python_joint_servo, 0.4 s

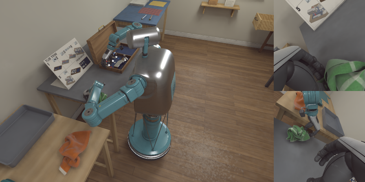R joints 119 47 -94 123 96 -55 13, 437 -79 1003, 0 -1 -100, 43 90 0, 40, tips 15 19 124, 24 74 125, 7 74 125. L joints 78 55 -83 129 36 -79 77, 481 197 837, 0 0 -100, -100 1 0, 15, tips 14 -29 125, 23 -59 126, 7 -59 126. Torso joints 226. Base. Camera -146 954 1824, 22 -69 -69, -95 -31 1
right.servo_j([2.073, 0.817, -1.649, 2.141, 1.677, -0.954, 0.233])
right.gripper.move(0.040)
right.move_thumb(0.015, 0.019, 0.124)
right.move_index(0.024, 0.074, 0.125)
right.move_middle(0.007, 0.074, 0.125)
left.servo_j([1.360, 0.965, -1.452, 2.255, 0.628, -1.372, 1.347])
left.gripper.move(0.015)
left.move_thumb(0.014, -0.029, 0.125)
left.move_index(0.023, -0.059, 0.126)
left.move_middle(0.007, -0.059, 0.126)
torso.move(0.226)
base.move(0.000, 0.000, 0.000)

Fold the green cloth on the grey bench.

right.servo_j([2.074, 0.816, -1.648, 2.138, 1.678, -0.955, 0.232])
right.move_index(0.023, 0.074, 0.125)
left.servo_j([1.353, 0.966, -1.457, 2.251, 0.616, -1.367, 1.350])
left.gripper.move(0.006)
left.move_thumb(0.015, -0.029, 0.124)
left.move_index(0.024, -0.049, 0.125)
left.move_middle(0.007, -0.050, 0.126)
